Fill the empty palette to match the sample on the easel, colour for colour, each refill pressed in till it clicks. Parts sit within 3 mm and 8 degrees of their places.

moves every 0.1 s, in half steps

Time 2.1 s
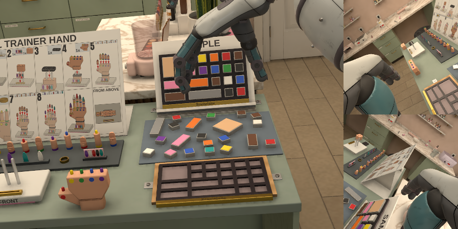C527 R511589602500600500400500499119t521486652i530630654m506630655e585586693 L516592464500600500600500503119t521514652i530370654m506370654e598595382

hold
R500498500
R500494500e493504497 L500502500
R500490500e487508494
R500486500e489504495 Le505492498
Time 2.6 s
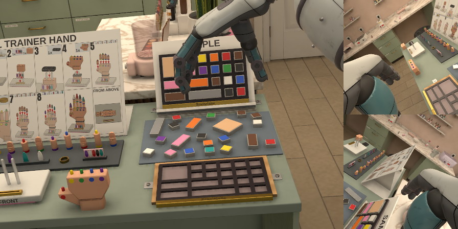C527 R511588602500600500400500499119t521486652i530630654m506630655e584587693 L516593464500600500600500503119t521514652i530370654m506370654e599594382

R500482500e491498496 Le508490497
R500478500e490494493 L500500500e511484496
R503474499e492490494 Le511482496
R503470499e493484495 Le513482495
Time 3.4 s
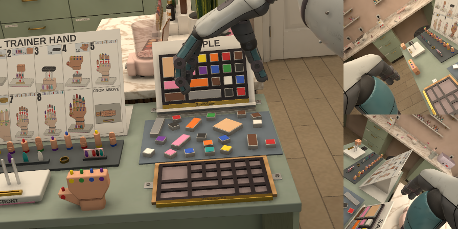C527 R511575602500600500400500499119t521486652i530630654m506630655e581580690 L516593464500600500600500503119t521514652i530370654m506370654e604586380

R500458500e492474492 Le513478495
R500456500e492472492 Le513478495
R498454499e496466494 Le516470494
R500456500e500464496 Le516468494
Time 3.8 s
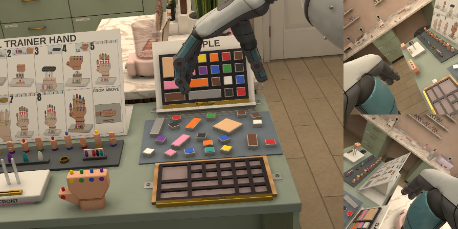C527 R511565602500600500400500499119t521486652i530630654m506630655e579574688 L516593464500600500600500503119t521514652i530370654m506370654e607580379

R500458500e498468495 Le513474495
R500464500e499472497 Le511478496
R500462500499500502500e500468496 Le512474497
R500460500e502466496 Le515470496
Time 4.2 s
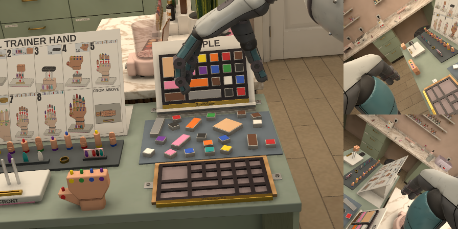C527 R511557602500600500400500499119t521486652i530630654m506630655e579567687 L516593464500600500600500503119t521514652i530370654m506370654e609575378

R501462498e498468495 Le512472497
R501466498e498470495 Le512476498
R500468500e503466497 Le514470497
R499470502e509464500 L500500500e516462498
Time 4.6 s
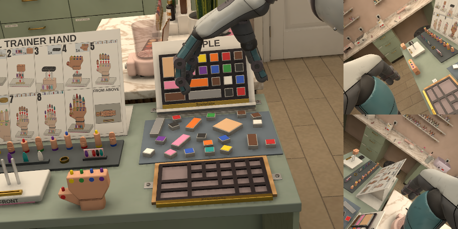C527 R511549602499600499400499499119t521486652i530630654m506630655e579560687 L516593464500600500600500503119t521514652i530370654m506370654e612568378

R499474502e507468499 L502500501e514468497
R500478500e503476497 Le509476500
R500482500e500482496 Le506482501
R498484499e500486496 L498496499e507484499
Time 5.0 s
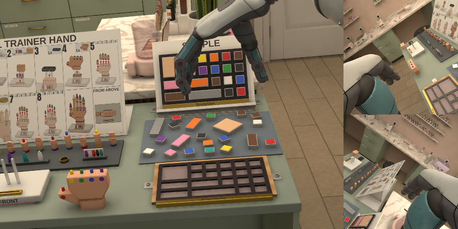C527 R511544602500600500400500499119t521486652i530630654m506630655e580554686 L516593464500600500600500503119t521514652i530370654m506370654e614562377

R498488499500500500500 Le504488500
hold
R500500500501500498500
hold
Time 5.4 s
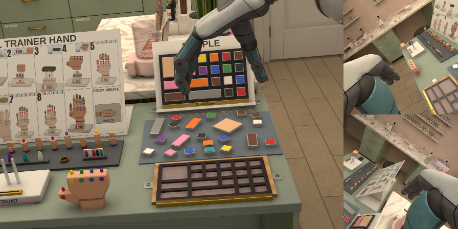C527 R511543602500600500400500499119t521486652i530630654m506630655e580553686 L516593464500600500600500503119t521514652i530370654m506370654e615561377

hold
R500498500
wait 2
Li499500500m500508500
Li496500500m500532494
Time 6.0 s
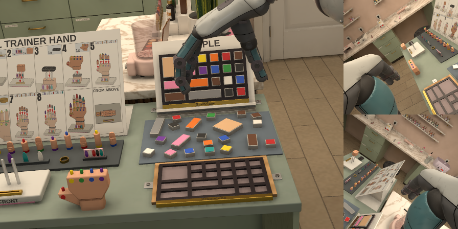C527 R511543602501600500400501499119t521486652i530630654m506630655e580553686 L516593464500600500600500503119t521514652i530370654m506371654e615561377

Li493500499m501562471
Li493500499m502564445
hold
hold
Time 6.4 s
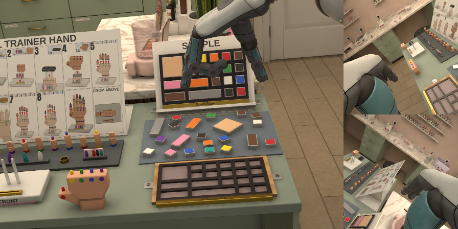C527 R511542602500600500400500499119t521486652i530630654m506630655e580553686 L516593464500600500600500503086t522514652i522371653m508443606e615561377

Lm501503491
Lm501501493
hold
R500500500 Lt500499500i500505501
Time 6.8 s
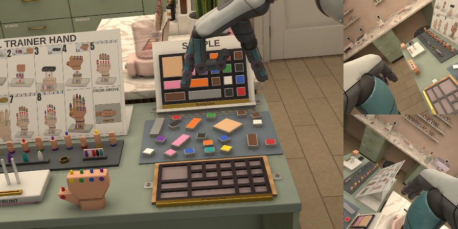C527 R511542602500600500400500499119t521486652i530630654m506630655e580553686 L516593464500600500600500503085t522514652i522371653m509446594e615561377

L502504505500506500500t500496501i500511502
L503512514500512500500t500493502i500513502
L502528529500522500500t500491501i500513501
L503544547500528500500t500489500i500511500
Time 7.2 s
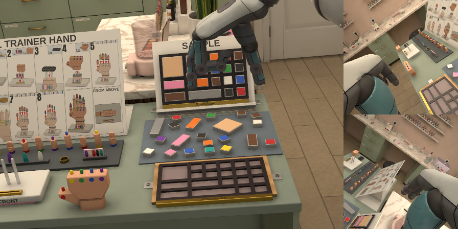C527 R511542602500600500400500499119t521486652i530630654m506630655e580553686 L516596467500600499600500494071t522507654i522385655m509446593e614562378

L506556561502532501500t500489500i500511500
L506564572502534501500t500490500i500511495e476516509
L506570577502532501500t500490500i501511489
L508570578503532499500t500491499i502510484
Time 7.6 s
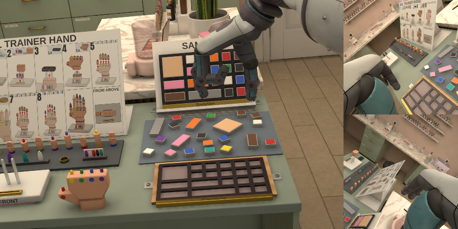C527 R511542602500600500400500499119t521486652i530630654m506630655e580553686 L517609482499600499595500470050t522494654i522401650m509446593e608566380

L508570578503534499500t500490493i503509485
L506570577502534501500t501489486i502509491
L506570577500532500500t502489482i501509497e453526528
L506570577502532501500t501491486i500503500e455526528
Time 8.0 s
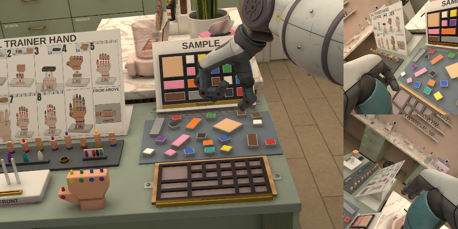C527 R511542602500600500400500499119t521486652i530630654m506630655e580553686 L519625499500600499585500447030t523479641i525412635m509446593e598572386

L508570578502532501500t501491493i501504500e453532532
L508572576502532501500t500491498i500502500e454536535
L506570577502534501500t500501503i501504499m500500499e452536540
L506568577502534501500t500506501i500501500e450534544
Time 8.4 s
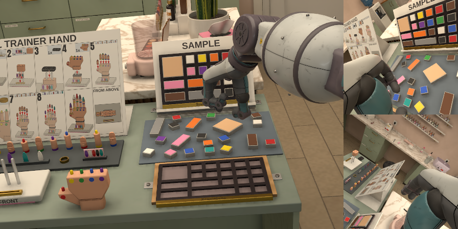C527 R511542602500600500400500499119t521486652i530630654m506630655e580553686 L520640516500600500569500428019t524470634i526416635m509446593e588579394

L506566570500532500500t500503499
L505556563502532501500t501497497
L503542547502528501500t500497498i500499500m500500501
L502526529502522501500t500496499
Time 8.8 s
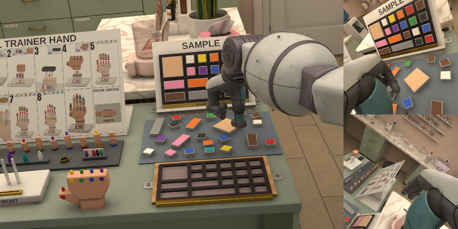C527 R511543602501600500400501499119t521486652i530630654m506630655e580553686 L521652529500600500550500413020t524472633i526416635m509446592e578586403

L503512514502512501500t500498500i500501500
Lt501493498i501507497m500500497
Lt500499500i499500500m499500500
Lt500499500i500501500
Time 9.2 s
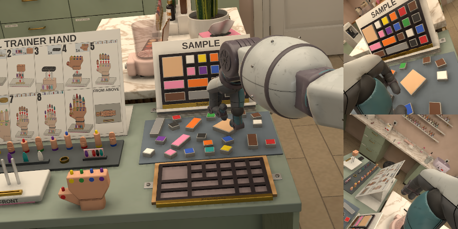C527 R511542602500600500400500499119t521486652i530630654m506630655e580553686 L521654531499600500545501411013t525467632i526420634m509446591e577587404

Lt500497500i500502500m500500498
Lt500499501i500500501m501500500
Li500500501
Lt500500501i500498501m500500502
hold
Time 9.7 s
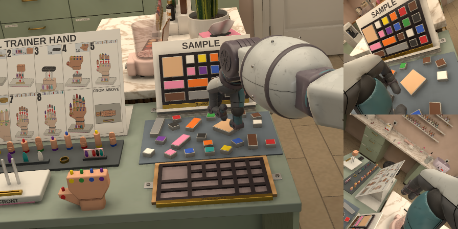C527 R511542602500600500400500499119t521486652i530630654m506630655e580553686 L521654531499600500545501411013t525466634i526419636m509446593e577587404

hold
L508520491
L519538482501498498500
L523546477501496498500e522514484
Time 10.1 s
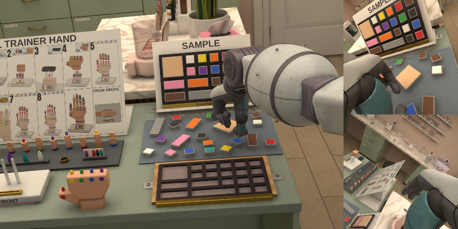C527 R511543602501600500400501499119t521486652i530630654m506630655e580553686 L524659529500600501546500411013t525466634i526418636m509446593e580589402

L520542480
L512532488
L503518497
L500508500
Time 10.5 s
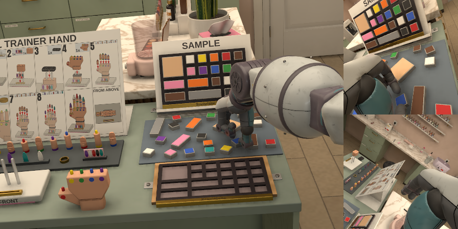C527 R511542602500600500400500499119t521486652i530630654m506630655e580553686 L526665526500600501547501412013t525466634i526418636m509446593e582591400

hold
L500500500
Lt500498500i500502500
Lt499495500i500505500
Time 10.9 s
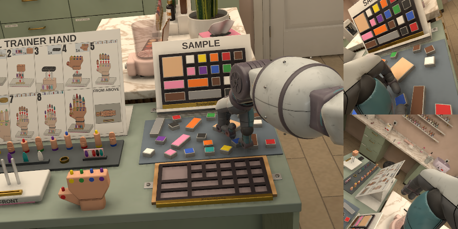C527 R511542602500600500400500499119t521486652i530630654m506630655e580553686 L526665526500600501547500412012t525465634i526419636m509446593e582591400

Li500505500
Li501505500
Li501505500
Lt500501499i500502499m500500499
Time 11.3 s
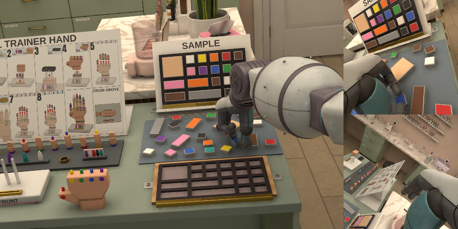C527 R511542602500600500400500499119t521486652i530630654m506630655e580553686 L526665527500600501547500412007t524462634i527424636m509446593e582591400

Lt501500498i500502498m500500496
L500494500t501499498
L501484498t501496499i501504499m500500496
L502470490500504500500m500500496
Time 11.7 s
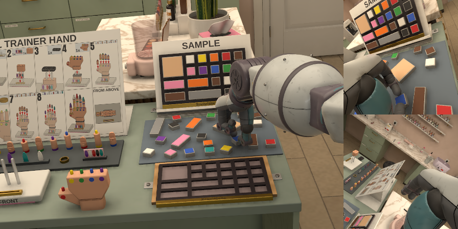C527 R511542602500600500400500499119t521486652i530630654m506630655e580553686 L526663526500600501547500411008t524463633i527424635m509446588e583590400

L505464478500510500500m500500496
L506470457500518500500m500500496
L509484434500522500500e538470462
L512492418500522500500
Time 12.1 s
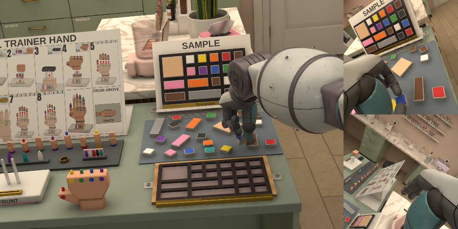C527 R511543602500600500400500499119t521486652i530630654m506630655e580553686 L528658515499600500534500406008t524463634i527424636m509446584e588585394

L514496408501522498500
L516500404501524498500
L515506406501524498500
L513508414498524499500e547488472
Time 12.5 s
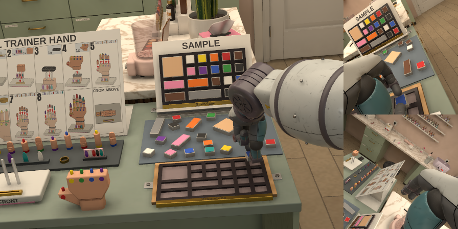C527 R511542602500600500400500499119t521486652i530630654m506630655e580553686 L531658495499600501517501402007t524463634i527424636m509446584e602582385

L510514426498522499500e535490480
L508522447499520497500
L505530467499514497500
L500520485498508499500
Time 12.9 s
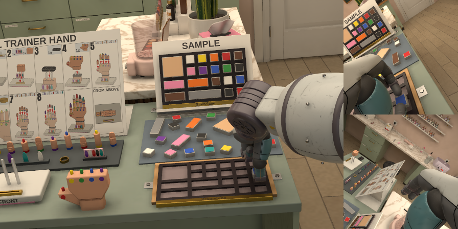C527 R511542602500600500400500499119t521486652i530630654m506630655e580553686 L533662485500600501505501400007t524463634i527424636m509446584e607582382

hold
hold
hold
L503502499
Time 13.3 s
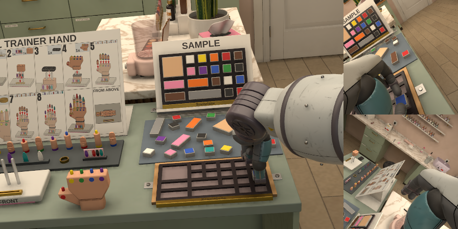C527 R511542602500600500400500499119t521486652i530630654m506630655e580553686 L533663485500600500504500400007t524463634i527424636m509446584e607582382

L503504499
L501506498
L500508500t500497499i500503499
L500506500t500499500i500501500
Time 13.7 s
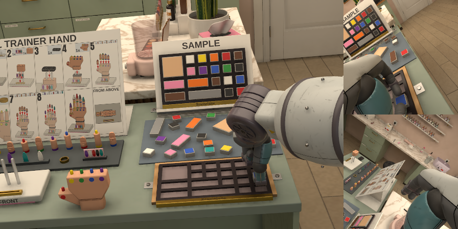C527 R511542602500600500400500499119t521486652i530630654m506630655e580553686 L533664485500600500504500400008t524463634i527424636m509446584e607583382

Lt500501500i500499500
hold
Lt500502500i500498500
Lt500503500i499495500m500500504
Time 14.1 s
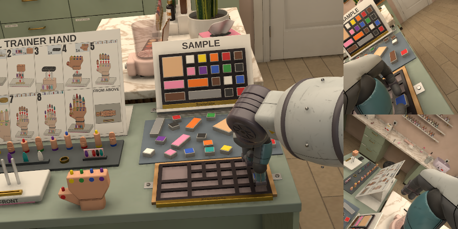C527 R511542602500600500400500499119t521486652i530630654m506630655e580553686 L533664485500600500504500400010t524464634i527423636m509446584e607583382

Li499494499m500500506
Lm500500507
Lt500500499m500500505
hold
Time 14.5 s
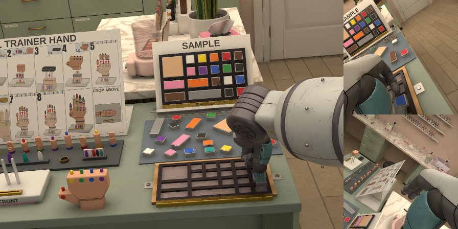C527 R511542602500600500400500499119t521486652i530630654m506630655e580553686 L533664485500600500504500400014t524466633i526418635m509446591e607583382

L500500500502500501500m500500502
L501492503506500501500
L500484504512500498500
L501488518518500499500
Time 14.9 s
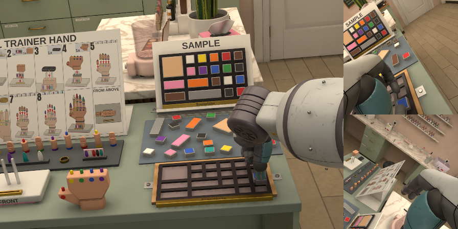C527 R511542602500600500400500499119t521486652i530630654m506630655e580553686 L533662486500600506504506400014t524466633i526417635m509446593e608583382

L501498529519500502500
L502520520513500501500
L499534506
L500528500t500500501
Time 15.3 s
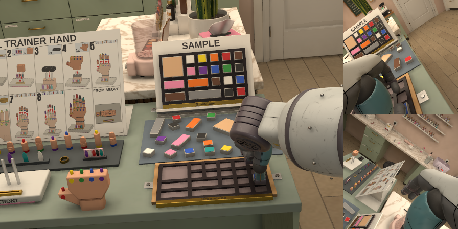C527 R511542602500600500400500499119t521486652i530630654m506630655e580553686 L533664489499599513504513401012t525464630i526417635m509446593e609586382

hold
L500520504501500498500t500502504
Lt500503505e497500501
hold
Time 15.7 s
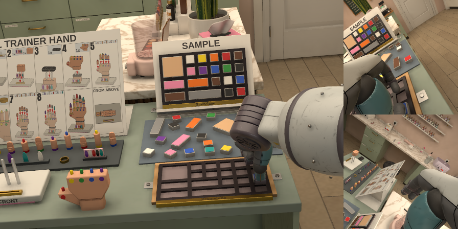C527 R511542602500600500400500499119t521486652i530630654m506630655e580553686 L533664489499599512504512401012t524464630i526417635m509446593e609586382

Lt500504506
L501518503
L501500503
L500484504503502499500t500504506
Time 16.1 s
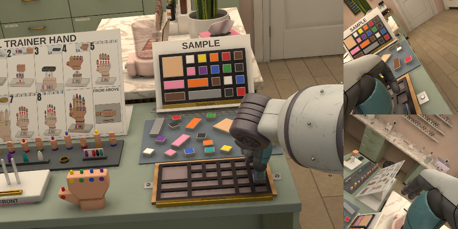C527 R511543602500600500400500499119t521486652i530630654m506630655e580553686 L534663490500599512504512401013t524466634i526417635m509446593e608585382

L500478509503508499500t500504504
L502478516500516500500t500501500
L505486533500526500500t500498497
L504492550497532501500
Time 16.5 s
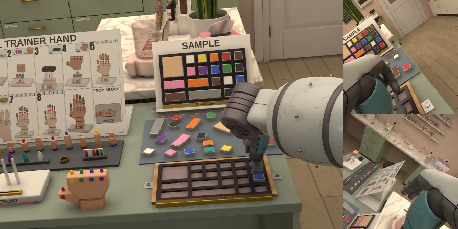C527 R511542602500600500400500499119t521486652i530630654m506630655e580553686 L535659495502599512489513401015t524467635i526417635m509446593e604586384

L505498563496534500500e431508542
L506500570496536500500t500499499e424506550
L509500574496536500500e427510553
L510498572496534500500e429514558
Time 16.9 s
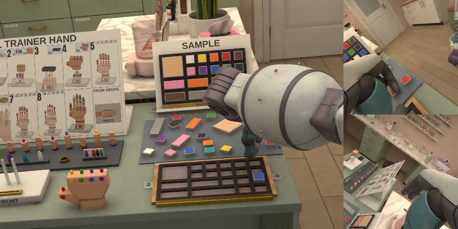C527 R511542602501600500400501499119t521486652i530630654m506630655e580553686 L536659510504600508463509407013t524466633i526417635m509446593e589588394

L510498572497534501500e430510561
L510502572497536501500e430510565
L510500572497536501500e433510569
L509498574497534503500e436508572
